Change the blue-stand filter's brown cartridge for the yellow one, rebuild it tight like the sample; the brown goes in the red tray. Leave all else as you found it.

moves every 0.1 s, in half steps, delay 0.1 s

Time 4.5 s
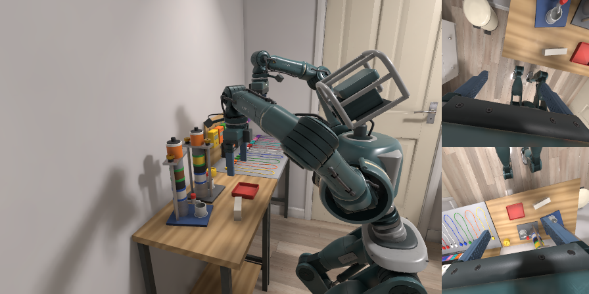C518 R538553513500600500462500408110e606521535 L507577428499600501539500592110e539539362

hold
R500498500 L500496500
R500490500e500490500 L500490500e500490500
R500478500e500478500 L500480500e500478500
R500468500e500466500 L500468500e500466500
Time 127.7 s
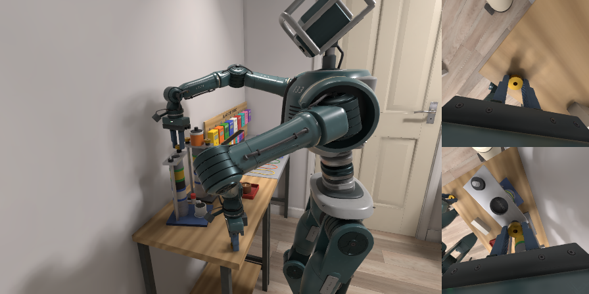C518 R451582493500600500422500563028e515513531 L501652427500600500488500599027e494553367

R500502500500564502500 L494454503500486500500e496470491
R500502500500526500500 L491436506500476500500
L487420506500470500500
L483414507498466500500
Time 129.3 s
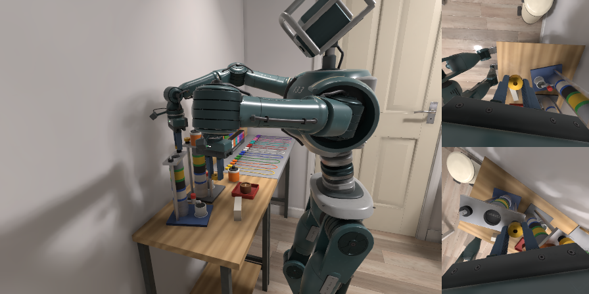C518 R451582493500600500460500592028e515512530 L488586435500600500415500552027e496520361

L481420509500466500500
L483430509500472500500
L487448506500480500500
L491468504500488500500
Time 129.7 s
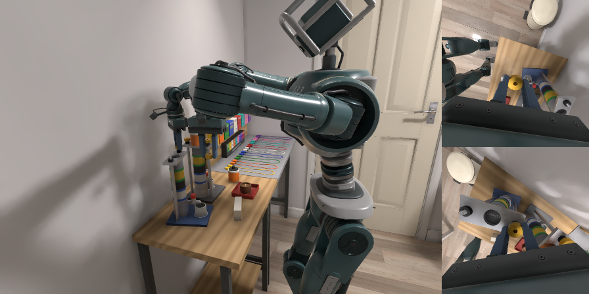C518 R451582493500600500460500592028e515512530 L485569437500600500405500530027e497512363

L494486501500494500500
hold
hold
R500502500500456500511
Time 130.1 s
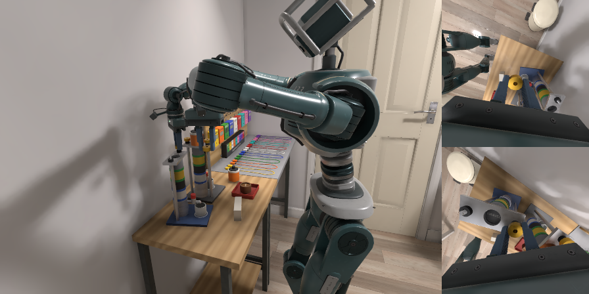C518 R451582493500600500460500592028e515512530 L484565437500600500403500525027e497510363

R500502500500412500500
R498500500500392500500e499508504
R498498500500390500500
R500498500500390500500
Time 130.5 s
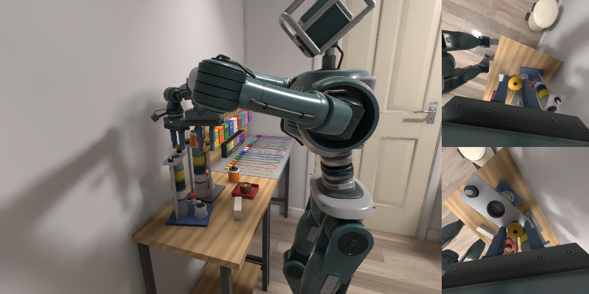C518 R451582493500600500421500561039e515514531 L483565437500600500403500525027e497510363

R500500500502390500500
R500500500502392500500
R500500500500392500500
R500500500500392498500
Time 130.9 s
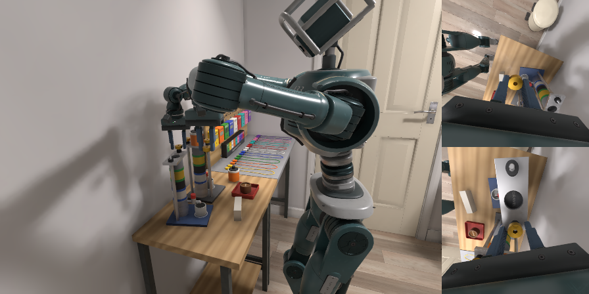C518 R451582493500600500401500486039e515516532 L483565437500600500403500525027e497510363

R500498500500390500500e498504500
R500498500502390500500
R500498500502390500500
R500500498500392500500
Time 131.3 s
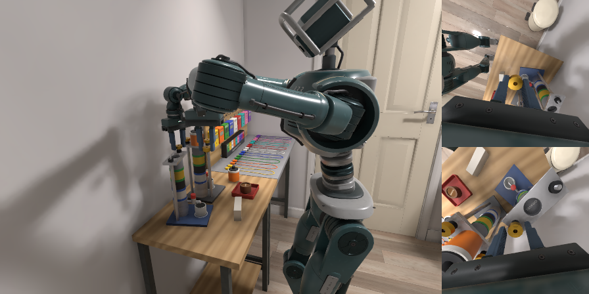C518 R451582493500600500441500419039e515518533 L483565437500600500403500525027e497510363

R500502500500392498500
R500500500500392498500
R500500500500404500479
R500500502500478500500
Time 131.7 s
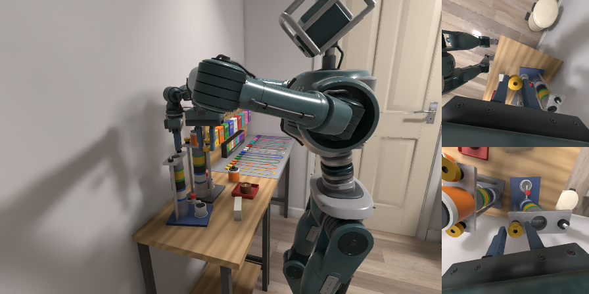C518 R451582493500600500515500401039e514520533 L483565437500600500403500525027e497510363

R500500500500560500500e502490498
R500498500500602502500
R500500500500610502500
R500500500500608500500
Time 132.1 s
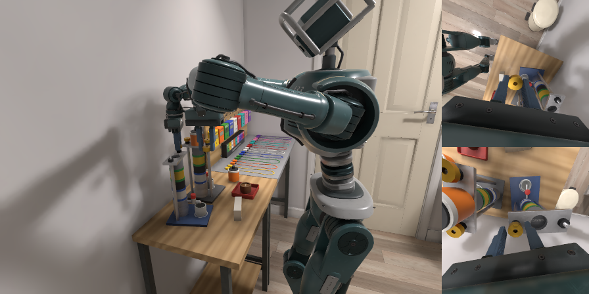C518 R451582493500600500494500400039e515519533 L483565437500600500403500525027e497510363

R500500500500608500500
R500500500498608500500e501486496
R500500500498608500500 Le502492502
R500500500500610500500
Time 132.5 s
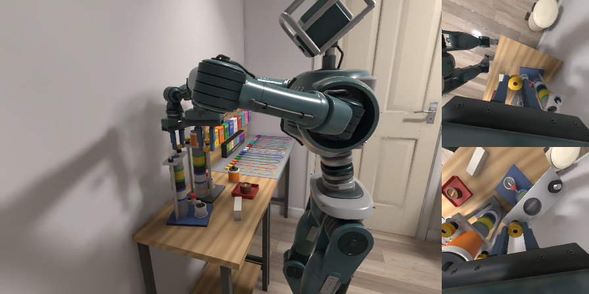C518 R451582493500600500425500434028e515517533 L483565437500600500403500525027e497510363

R500500500500610502500
R500500500500608502500
R500500500500608500500
R500498500500608500500
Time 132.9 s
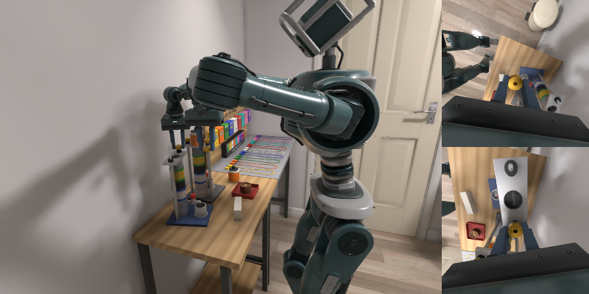C518 R451582493500600500400500508028e515515532 L483565437500600500403500525027e498509363

R500498500500610502500
R500498500500610502500e503482493
R500498500500602502500
R500498500500566500500
